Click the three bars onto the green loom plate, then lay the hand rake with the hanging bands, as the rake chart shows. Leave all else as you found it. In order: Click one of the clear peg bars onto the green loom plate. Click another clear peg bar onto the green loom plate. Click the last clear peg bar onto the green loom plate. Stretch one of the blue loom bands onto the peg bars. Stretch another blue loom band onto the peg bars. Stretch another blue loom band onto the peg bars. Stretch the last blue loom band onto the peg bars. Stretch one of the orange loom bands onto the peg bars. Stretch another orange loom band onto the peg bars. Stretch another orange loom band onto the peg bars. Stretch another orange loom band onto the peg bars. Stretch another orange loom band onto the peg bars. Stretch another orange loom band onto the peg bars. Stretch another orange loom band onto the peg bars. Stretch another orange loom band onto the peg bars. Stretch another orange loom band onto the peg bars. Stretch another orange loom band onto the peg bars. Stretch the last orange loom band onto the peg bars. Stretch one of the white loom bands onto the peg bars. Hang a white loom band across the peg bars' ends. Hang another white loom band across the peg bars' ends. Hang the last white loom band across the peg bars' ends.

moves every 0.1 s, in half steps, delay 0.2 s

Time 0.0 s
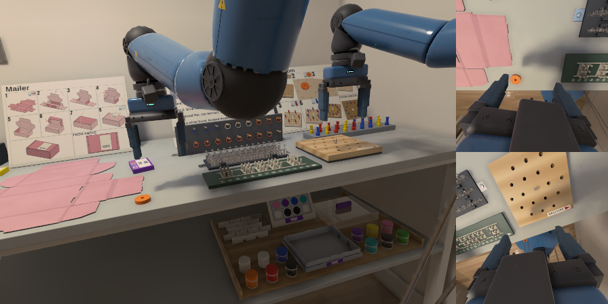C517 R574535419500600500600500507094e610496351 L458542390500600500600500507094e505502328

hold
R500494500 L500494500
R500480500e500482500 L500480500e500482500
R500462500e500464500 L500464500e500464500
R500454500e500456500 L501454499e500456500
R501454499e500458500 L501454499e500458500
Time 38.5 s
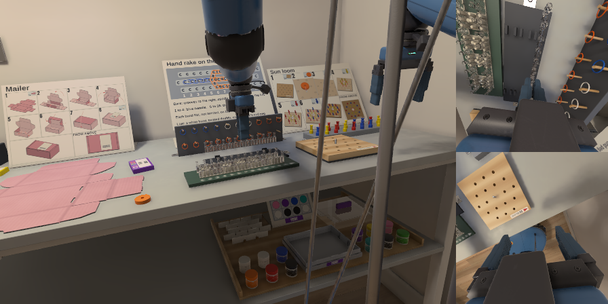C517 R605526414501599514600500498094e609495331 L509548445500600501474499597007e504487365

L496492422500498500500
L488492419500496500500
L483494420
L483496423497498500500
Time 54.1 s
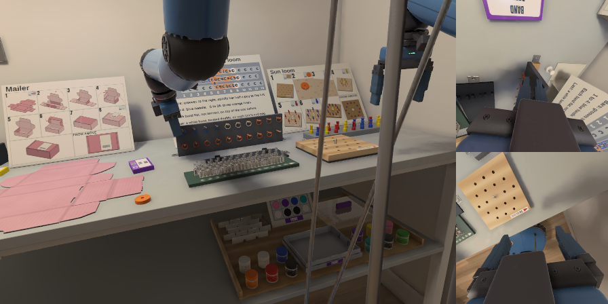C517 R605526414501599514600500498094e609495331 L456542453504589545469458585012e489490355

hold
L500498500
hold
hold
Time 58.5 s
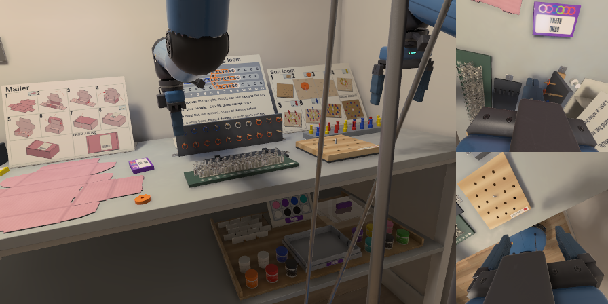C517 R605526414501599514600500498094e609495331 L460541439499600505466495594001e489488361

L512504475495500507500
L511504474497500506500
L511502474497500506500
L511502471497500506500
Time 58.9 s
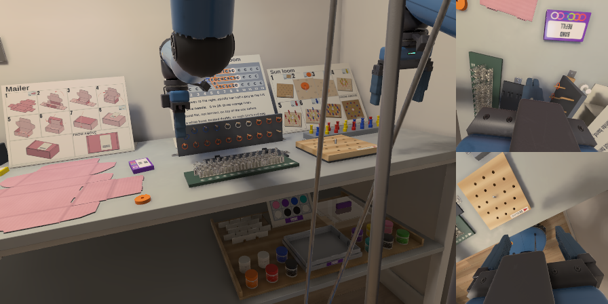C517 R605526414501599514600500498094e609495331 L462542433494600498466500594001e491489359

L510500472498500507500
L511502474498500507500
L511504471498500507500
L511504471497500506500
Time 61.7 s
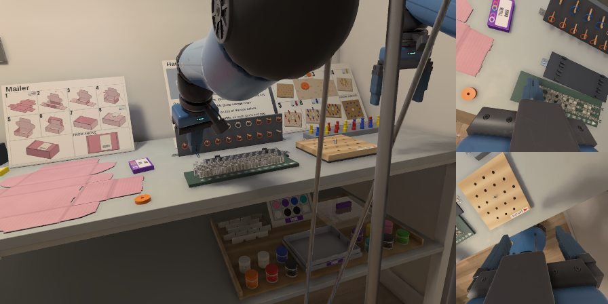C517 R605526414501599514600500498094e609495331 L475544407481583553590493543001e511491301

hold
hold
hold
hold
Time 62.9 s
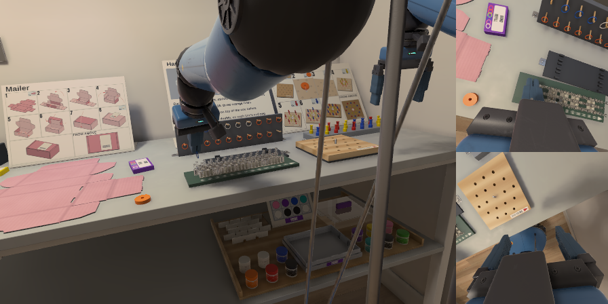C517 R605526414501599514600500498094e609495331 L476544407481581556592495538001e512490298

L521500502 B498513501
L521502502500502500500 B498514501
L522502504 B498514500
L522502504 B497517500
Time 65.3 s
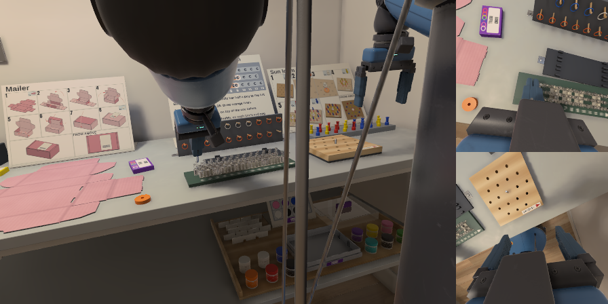C517 R594526413501599514600500498094e598495329 L476546406482579558595499530001e494489293

hold
hold
hold
L499504501503500500500
L499510501
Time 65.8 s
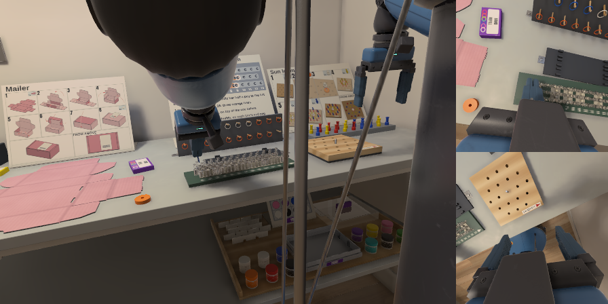C517 R594526413501599514600500498094e598495329 L476546406482579559596500529001e494489293

L499512501503500500500
L503512503
L504512502
L506508503
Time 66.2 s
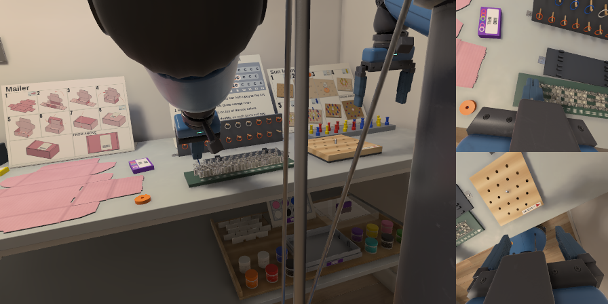C517 R594526413501599514600500498094e598495329 L476548407482578560596500529001e494489293

L508504503499500499500
L511502503496500498500
L511502503496500498500
L513500505496500498500
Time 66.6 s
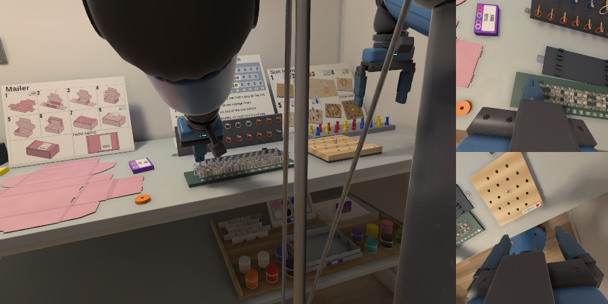C517 R594526413501599514600500498094e598495329 L478550407482578560596500529001e493489294

L511500503496500498500
L510500505494500500500
L508500503489500497500
L506500503486500494500
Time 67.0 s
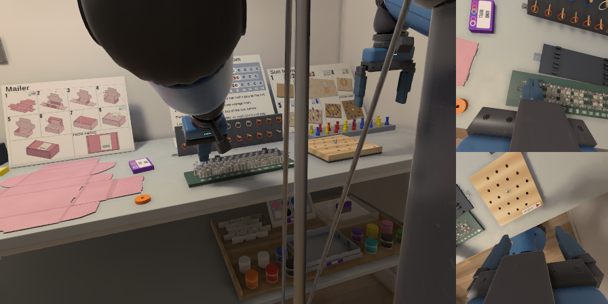C517 R594526413501599514600500498094e598495329 L480550408483580557596500530001e492490295

L504500504485500495500
L504502504485500495500
L504502504485500495500
L503502503483500494500
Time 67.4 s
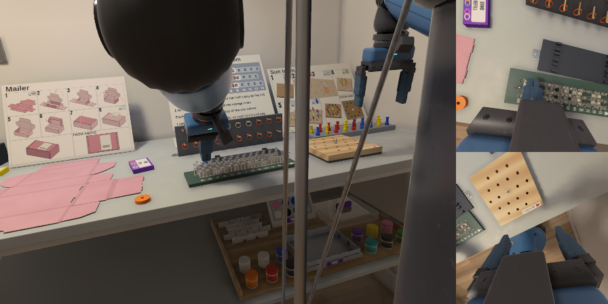C517 R594526412501599514600500498094e598495329 L482551408485586548596500530001e491491300

L503502503483500494500
L503502500485500495500
L503500500485500495500
L503500500485500495500
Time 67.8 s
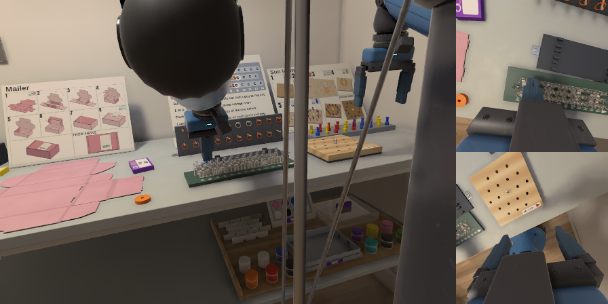C517 R594526413501599514600500498094e598495329 L482551409489592538596499530001e492493307

L503502503485500495500
L504502504485500495500
L504502502483500494500
L504500502483500494500
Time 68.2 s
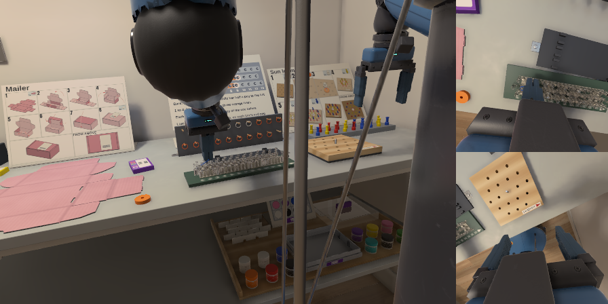C517 R594526413501599514600500498094e598495329 L483552409492596527596500530001e492494314

L503500503485500495500
L503502500485500495500
L504502502485500495500
L504500502485500495500
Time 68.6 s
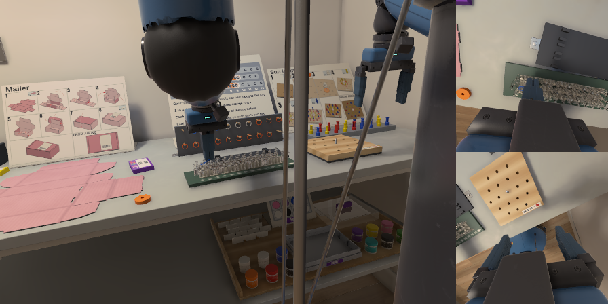C517 R594526413501599514600500498094e598495329 L483552410496599514596500530001e491495321

L504500502485500495500
L503502500487500495500
L504502496
L506500492499502499500
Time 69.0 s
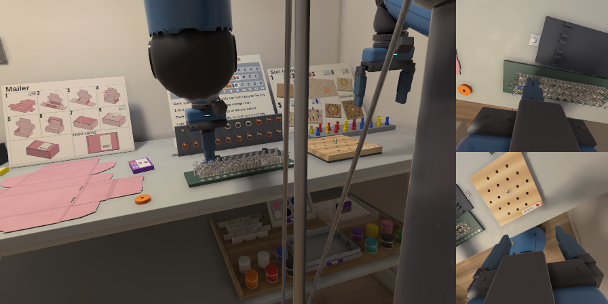C517 R594526413501599514600500498094e598495329 L484552410500600502596500530001e491495328

L505500490500506500500
L505500490500512500500
L506500495500522500500
L506500497500534500500
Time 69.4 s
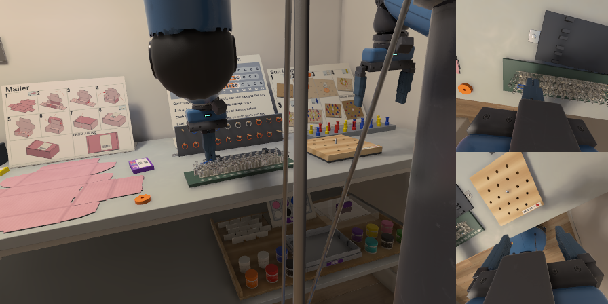C517 R594526413501599514600500498094e598495329 L485553409500600500596500528001e491495329

L507500499500550500500
L507500499499564499500
L509500498499570499500
L509500498500570500500
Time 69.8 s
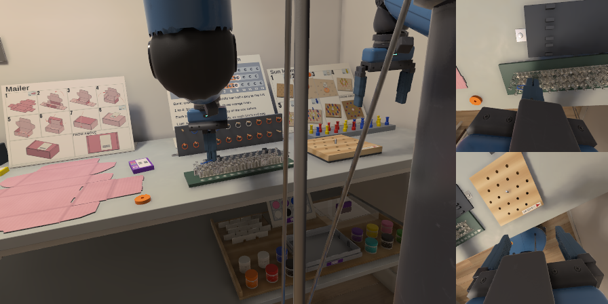C517 R594526413501599514600500498094e598495329 L486553408500600500600500495001e491495328

L510500496500572500500
L509500495500572500500
L507500493500572500500
L507500493499572499500
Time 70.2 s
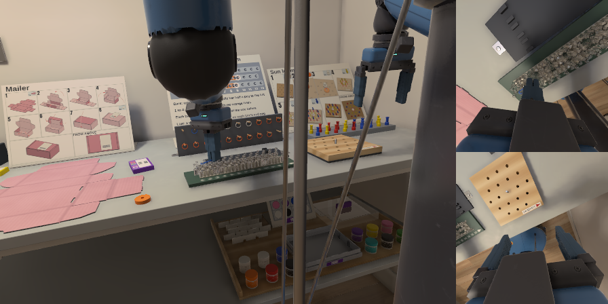C517 R594526413501599514600500498094e598495329 L488553407500600500582500443001e491495328

L506500492499574499500
L505500490501572499500
L503500489501572499500
L502500490500570500500
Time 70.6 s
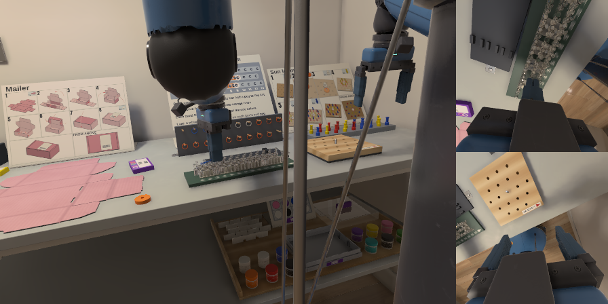C517 R594526413501599514600500498094e598495329 L489553406500600500539500408001e491495327

L502500493499562499500
L500498494499550496500
L499498496498528489500
L500498497497510481500
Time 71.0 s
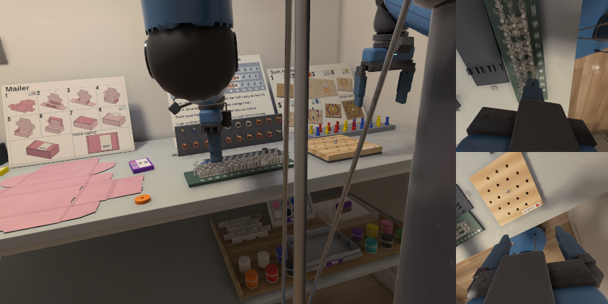C517 R594526413501599514600500498094e598495329 L489553404501600500490500400001e491495325

L501498499497502479500
L500498500495502480500
L500498500495502480500
L500500500497502481500
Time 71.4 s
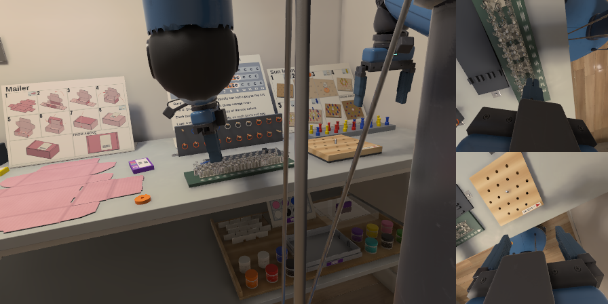C517 R594526413501599514600500498094e598495329 L489552404514599497481499402001e491495326

L499500499497502481500
L499498499495502480500
L500498500495502480500
L500498500497502479500
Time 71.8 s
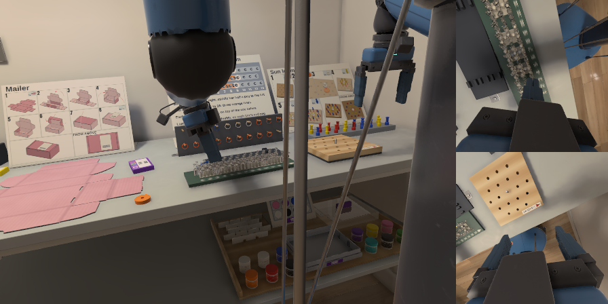C517 R594526413501599514600500498094e598495329 L488552404528596493479499402001e490495329

L500498500498500480500
L499500499497500481500
L497500497498502486500
L499500496499502493500
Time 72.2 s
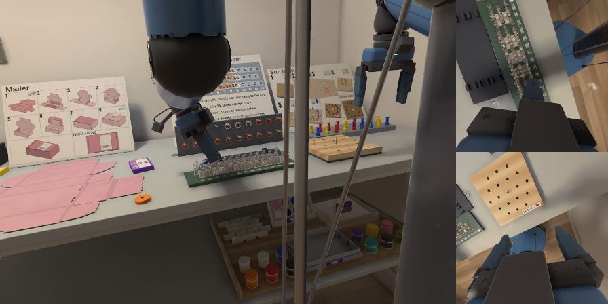C517 R594526413501599514600500498094e598495329 L488552404543590490478500402001e489495333

L499500493
L499500490499500499500
hold
hold
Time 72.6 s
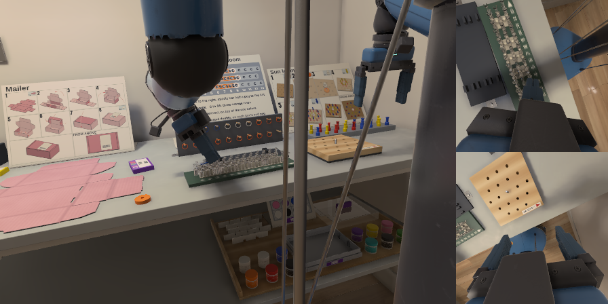C517 R594526413501599514600500498094e598495329 L488552403547588489477500403001e488495334

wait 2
L501500499500500500506
hold
L501498501
L503498506
L502498509
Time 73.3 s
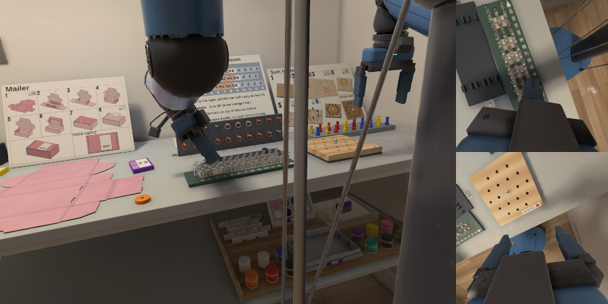C517 R594526413501599514600500498094e598495329 L488552402547587489477500403001e488495334

L502498509
L503498506
L503496503
L503494500503506503500
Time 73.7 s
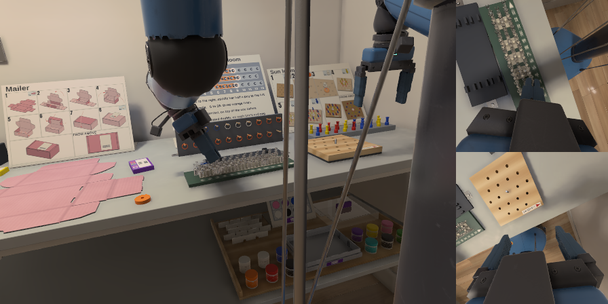C517 R594526413501599514600500498094e598495329 L488552404547587489477500403004e488495335

L501496499507518510500
L503500497508530517500
L504500496508540523500
L502498496508538520500
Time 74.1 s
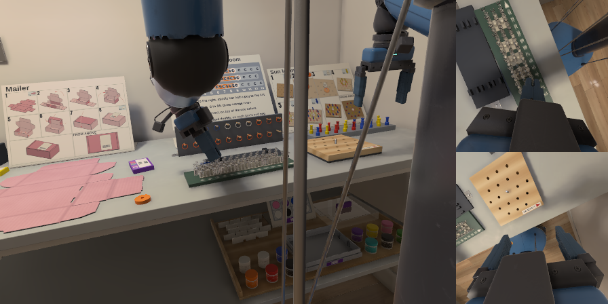C517 R594526413501599514600500498094e598495329 L489551404543589488471501404004e488495335

L499494496504524513500
L496494498503500503500
L494496503505474490500
L493498504505454482500
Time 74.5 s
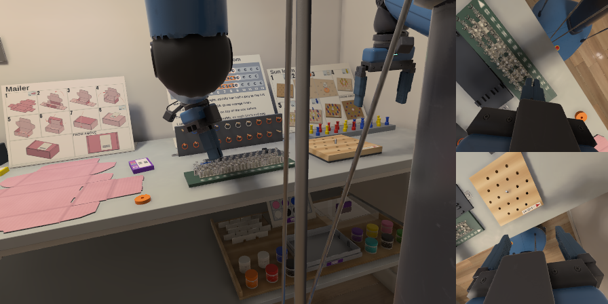C517 R594526413501599514600500498094e598495329 L489550403527595484448500415004e489495334

L491498505504442475500
L490498507501438469500
L487498507497440467500
L487498507493444466500
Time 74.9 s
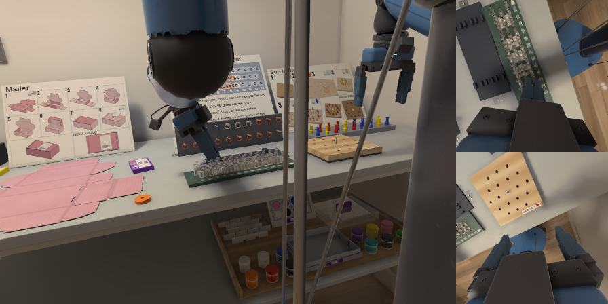C517 R594526413501599514600500498094e598495329 L487550404544590500483508402004e490495330

L487496507493452466500
L490500504494466476500
L496508501496482487500
L500512500
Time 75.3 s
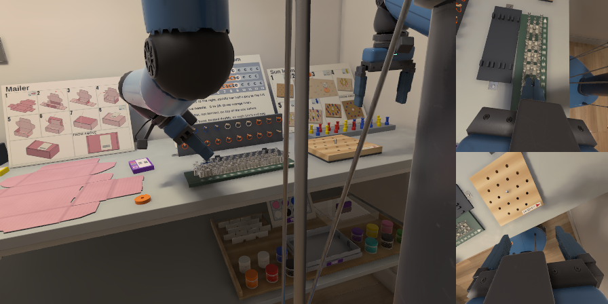C517 R594526413501599514600500498094e598495329 L484549406562576517524502403004e490495328

L500512500
L500508500
L500504500500500500500
L500498500
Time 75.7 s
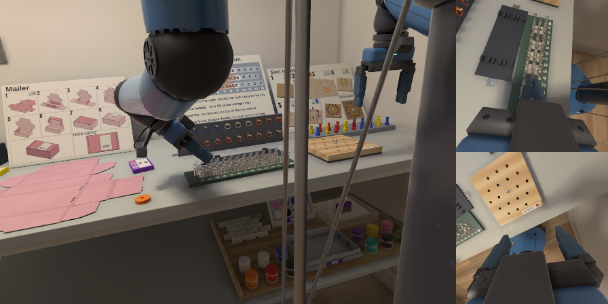C517 R594526413501599514600500498094e598495329 L484551406564574519529500404004e489495328

L500490500
L500484500
L500482500
L501486499
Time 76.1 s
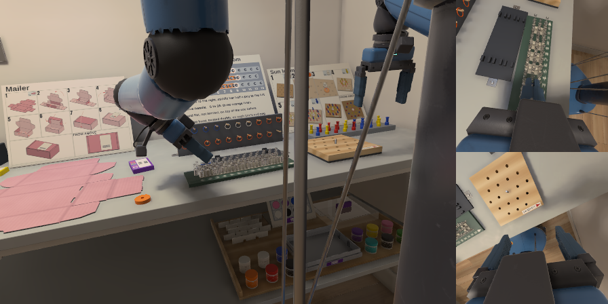C517 R594526413501599514600500498094e598495329 L484550406564574519529500404004e490495328

L501492499
hold
hold
hold
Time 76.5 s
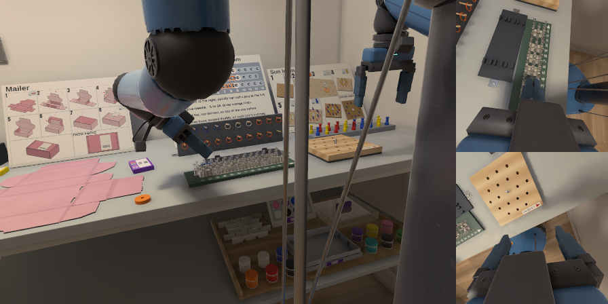C517 R594526413501599514600500498094e598495329 L484548406564574519529500404004e490495328

L498480504497494500495
L497462511490486501500
L493464522477468499500
L487474536468450497500
L484482542465442497500
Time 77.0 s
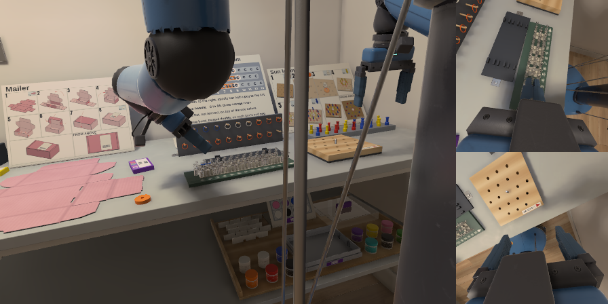C517 R594526413501599514600500498094e598495329 L484544407563575520534496406004e490495328

L484486542465440497500
L483488540466438496500
L481488539468438494500
L483488538471436495500
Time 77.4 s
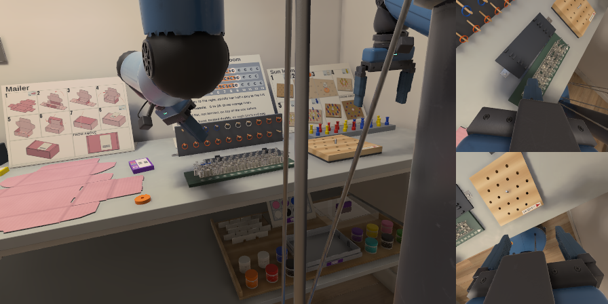C517 R594526413501599514600500498094e598495329 L481539415555580524569474432000e488495331

L482486536471436495500
L480486535472436493500
L479488536476434492500
L482488533479434492500
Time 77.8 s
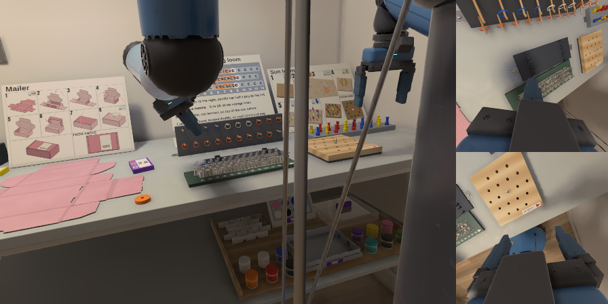C517 R594526413501599514600500498094e598495329 L477537424544585529589460480000e486495336

L480488532481432491500
L480486532482432489500
L482486530484432488500
L483486529486432488500
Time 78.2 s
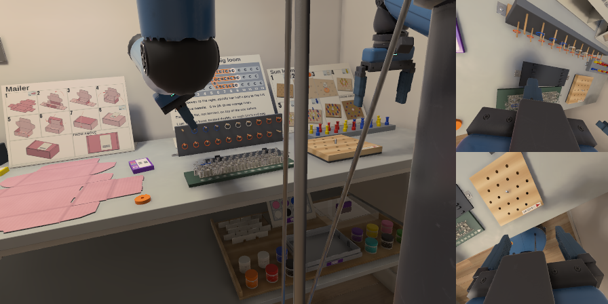C517 R594526413501599514600500498094e598495329 L472534432534588534583455533000e485494340

L483486529488432490500
L485488528491432487500
L485488525492432486500
L485486525494432484500
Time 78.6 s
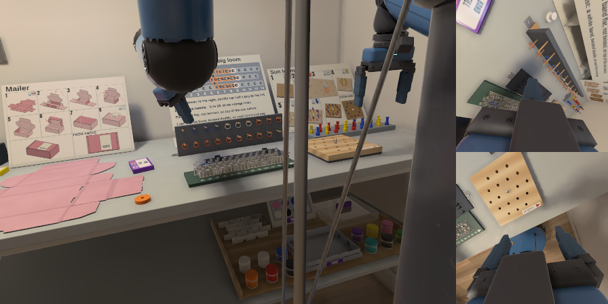C517 R594526413501599514600500498094e598495329 L469531439522590538551456574000e484493343

L488486528496432484512
L490494528498436486500
L492504527499444487500
L495516527502462490500
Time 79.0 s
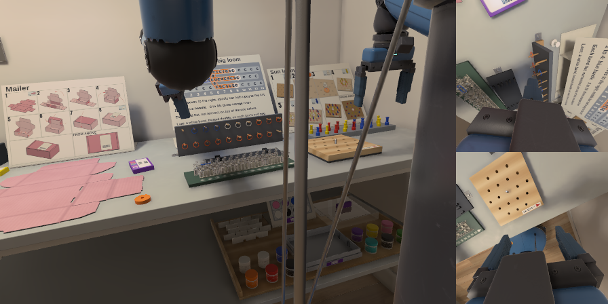C517 R594526413501599514600500498094e598495329 L465528445511590543501457590000e484493346

L499526525502478493500
L501532521
L501530516500498500500
L500518508
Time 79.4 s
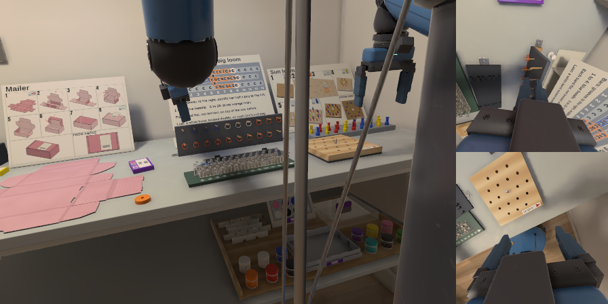C517 R594526413501599514600500498094e598495329 L464532451505589545470458586012e484492349

hold
hold
hold
hold
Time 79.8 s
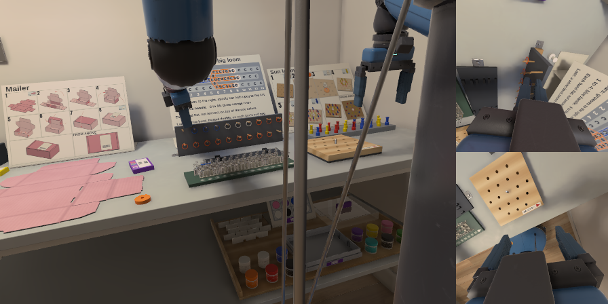C517 R594526413501599514600500498094e598495329 L465536453504589545469459586012e484492350

hold
L500500500500500500488
hold
hold
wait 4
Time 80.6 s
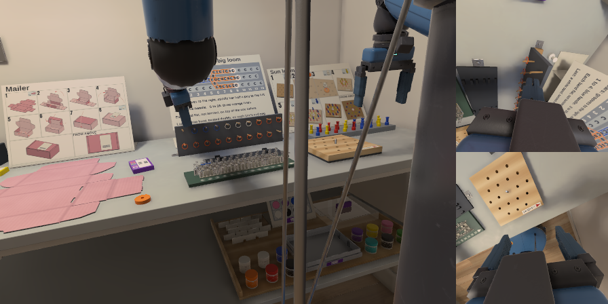C517 R594526413501599514600500498094e598495329 L465536453504589545469458586000e484492350

hold
L500498500500500500512
hold
hold
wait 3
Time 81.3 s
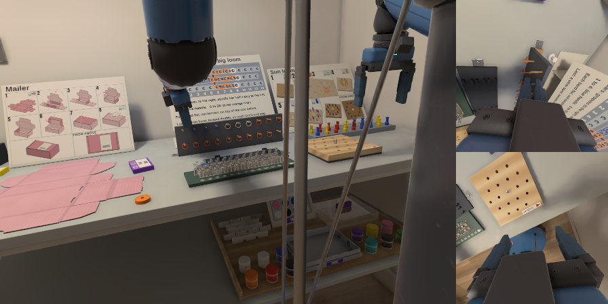C517 R594526413501599514600500498094e598495329 L465536453504589545469458586010e484492350

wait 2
L500510503
L501518507
L500520508
L500518508
L500516506
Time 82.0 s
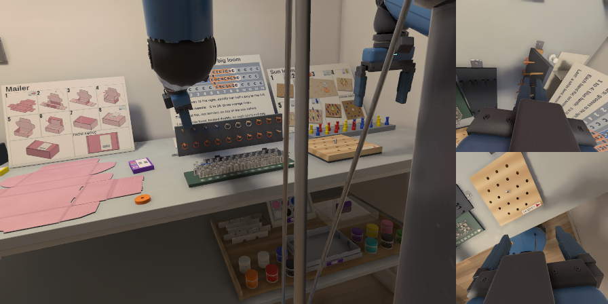C517 R594526413501599514600500498094e598495329 L465538454504589545469459586012e484492351

L501510504
L501506504
L503508506
hold
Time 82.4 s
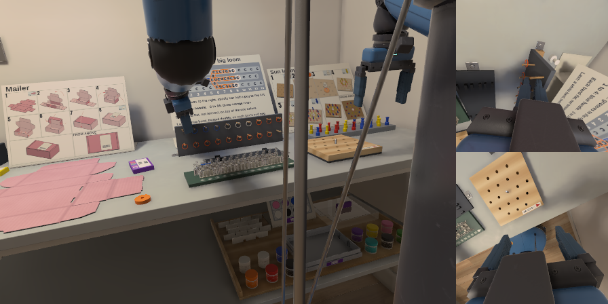C517 R594526413501599514600500498094e598495329 L465541455504589545469459586012e484491352

hold
L504506502500500500500
L504506502500500500497
hold
hold
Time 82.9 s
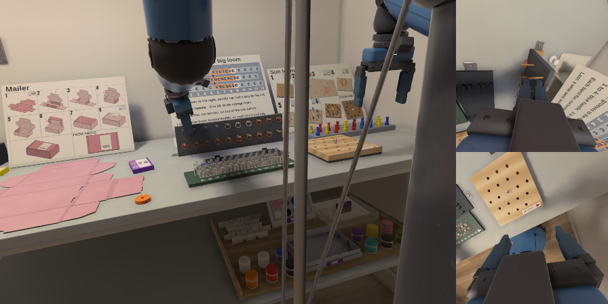C517 R594526413501599514600500498094e598495329 L464541456504589545469458585012e484491352

hold
hold
hold
hold
L503504497
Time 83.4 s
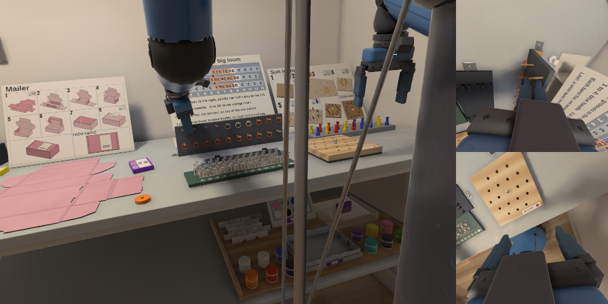C517 R594526413501599514600500498094e598495329 L464542456504589546469458585009e484491352

L503504497500500500496
hold
hold
hold
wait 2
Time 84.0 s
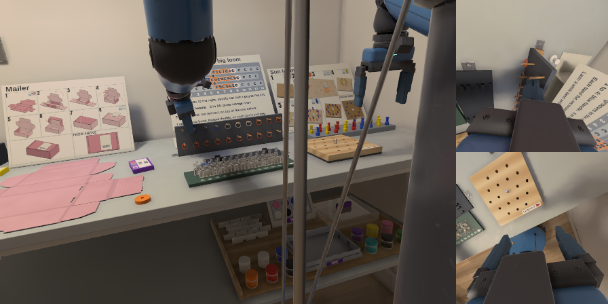C517 R594526413501599514600500498094e598495329 L465542456503589546469458585001e484491352

L499498499499500499497
hold
L499498499
hold
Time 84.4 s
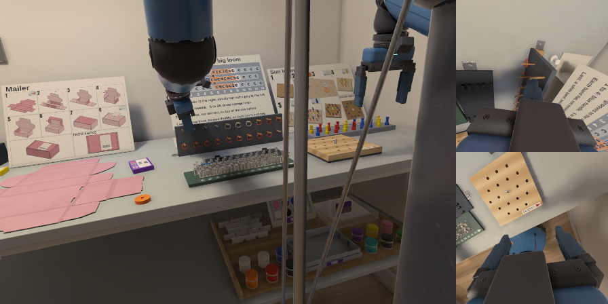C517 R594526413501599514600500498094e598495329 L465542456504589545469458585000e484491352

hold
L500500500500500500512
hold
hold
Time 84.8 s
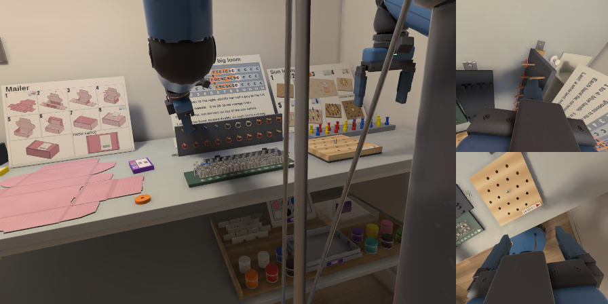C517 R594526413501599514600500498094e598495329 L465542456504589545469458585000e484491352

hold
hold
hold
L500500500500500500488
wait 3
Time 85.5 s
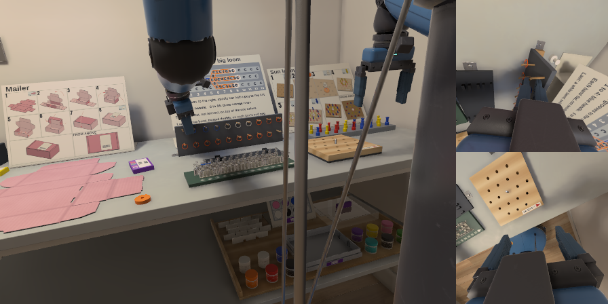C517 R594526413501599514600500498094e598495329 L465542456504589545469458585012e484491352

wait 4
L499498499500500500512
hold
hold
L501500499
